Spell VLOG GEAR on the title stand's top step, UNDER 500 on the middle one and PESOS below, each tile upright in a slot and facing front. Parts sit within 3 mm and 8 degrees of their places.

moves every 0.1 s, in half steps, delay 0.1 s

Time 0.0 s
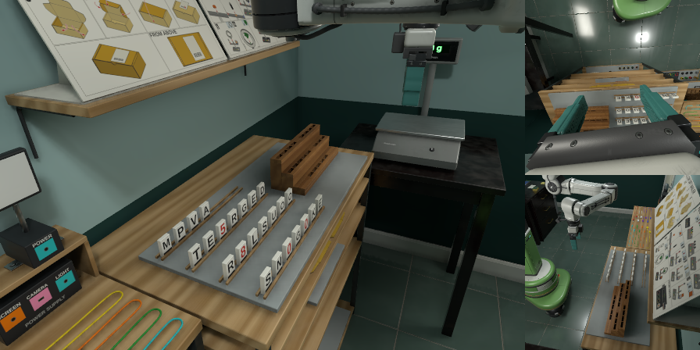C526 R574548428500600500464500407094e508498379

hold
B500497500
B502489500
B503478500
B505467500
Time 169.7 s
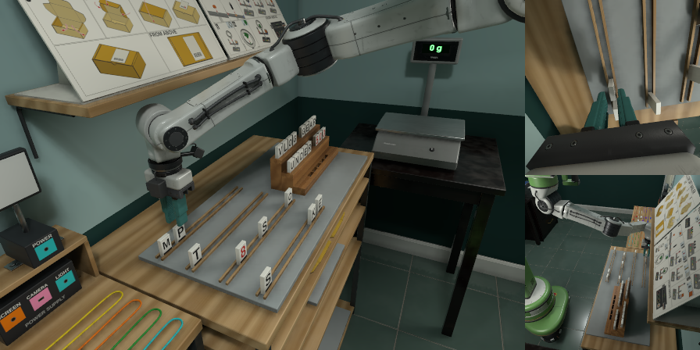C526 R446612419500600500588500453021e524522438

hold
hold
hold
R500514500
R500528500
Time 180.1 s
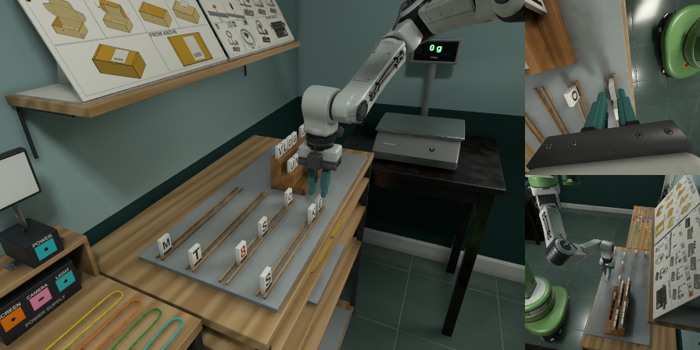C526 R532612444500600500588500453021e597514483

R500532500
R500520500
R500510500
hold
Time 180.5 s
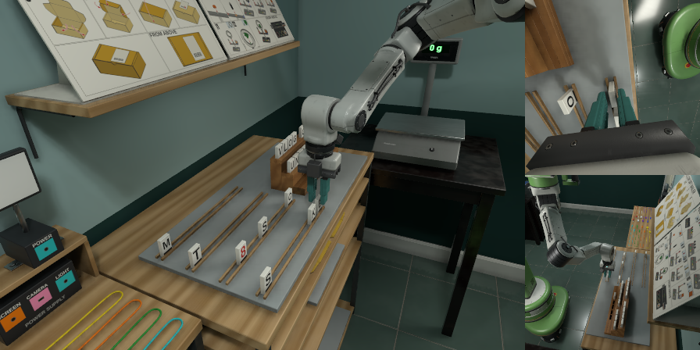C526 R531618444500600500588500453021e597518482

hold
R502500499500500500479
hold
hold
R500498500
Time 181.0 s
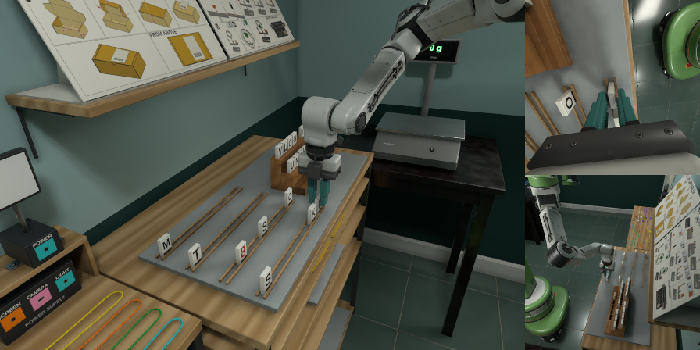C526 R532619444500600500588500453021e597519481

hold
hold
hold
hold
R500480500
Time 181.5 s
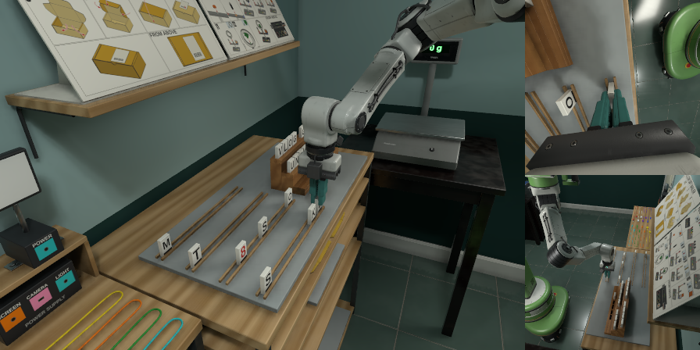C526 R532618444500600500588500453009e597519482

R501462504
R508458525
R516466550
R523474572
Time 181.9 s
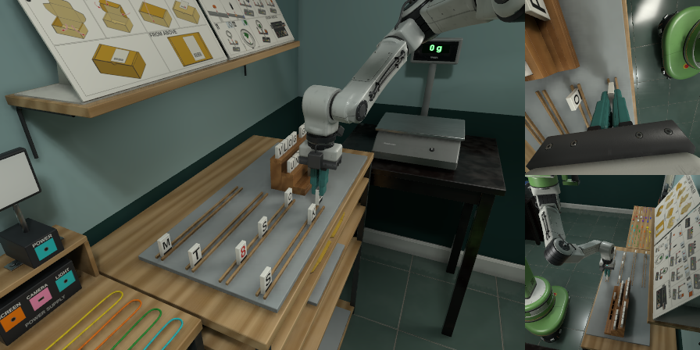C526 R533612447500600500588500453009e599514483

R526482588
R527488600e539454503
R528492609e530456501
R524498610
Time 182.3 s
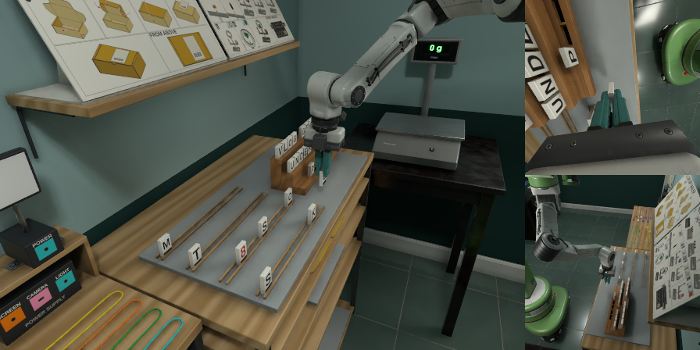C526 R538608466500600500588500453009e607504484

R519502605
R511504595
R503506583
R490508562
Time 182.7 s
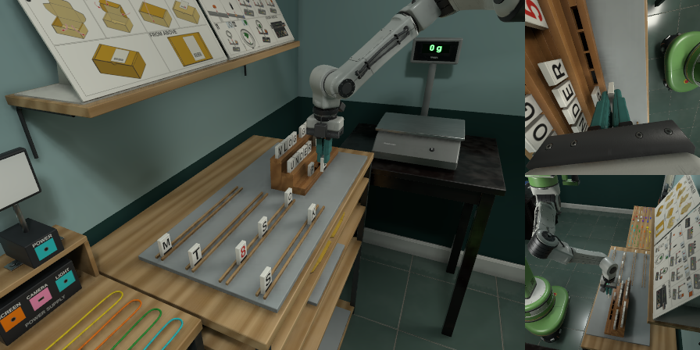C526 R542609488500600499588500453009e611499484

R477508541
R474508519
R478506505
R487504500
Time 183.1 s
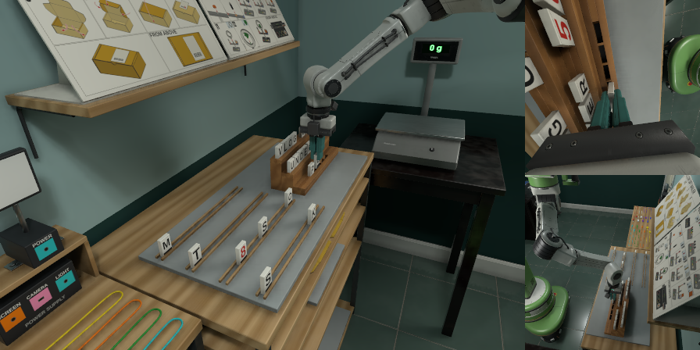C526 R537611495500600500588500453009e607502484

Re490498501
hold
hold
hold
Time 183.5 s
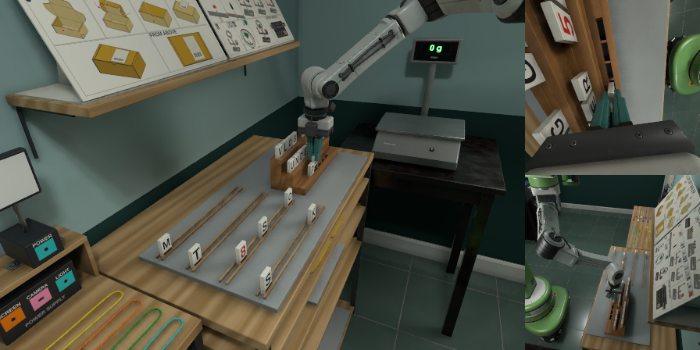C526 R536611495500600500588500453009e605502484

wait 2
R502502499
R502506499
R502508499
R500510500
R500512500
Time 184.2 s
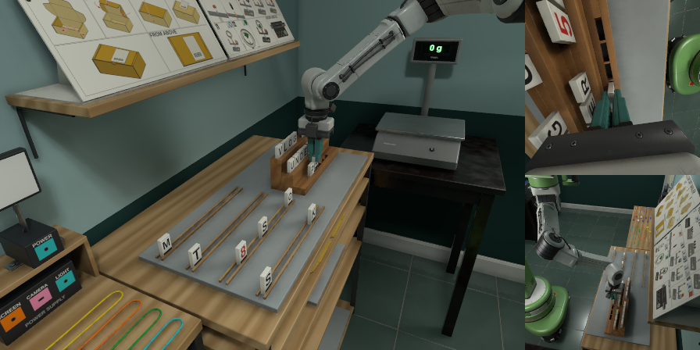C526 R537612495500600500588500453009e605503484

R500512500
R500510500
R499508498
R499506498
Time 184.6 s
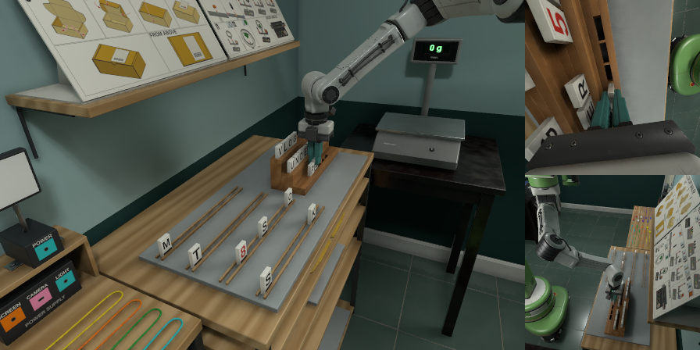C526 R537615495500600500588500453009e605505484

hold
R500500500
hold
R500500500500500500510
R500500500500500500504
hold
